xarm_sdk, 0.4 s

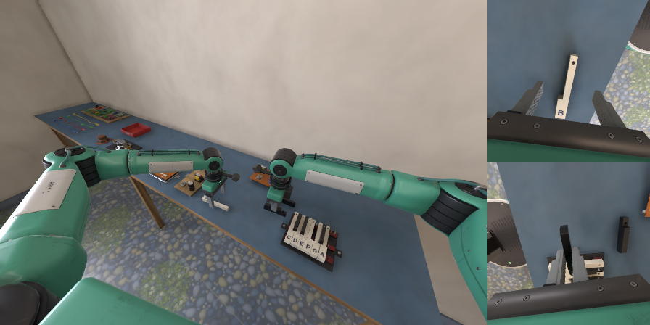R 545 22 115, 0 1 -100, 99 -16 0, 11. L 564 272 61, -1 0 -100, -99 16 1, 80. Base. Camera 139 26 623, 76 22 -61, 28 -96 0
right.set_servo_cartesian([545.4, 21.6, 115.4, 179.8, -0.4, 80.5])
right.set_gripper_position(87)
left.set_servo_cartesian([563.5, 272.3, 60.8, 179.6, -0.2, -99.1])
left.set_gripper_position(619)
base.move(0.0, 0.0, 0.0)

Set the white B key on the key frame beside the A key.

right.set_servo_cartesian([543.4, -34.7, 118.8, 179.8, 0.1, 111.6])
right.set_gripper_position(0)
left.set_servo_cartesian([563.5, 272.6, 60.7, 179.7, -0.2, -99.1])
base.move(0.2, -0.1, 0.0)
